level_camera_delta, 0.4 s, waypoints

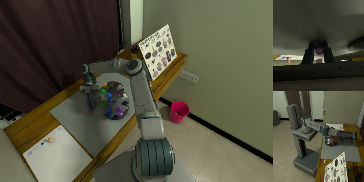R -295 672 476, 5 72 -69, 100 -1 6, 20. Base. Camera 696, 0 75 66, 100 0 0

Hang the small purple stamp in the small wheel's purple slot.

R500445499507519500495 B500500500
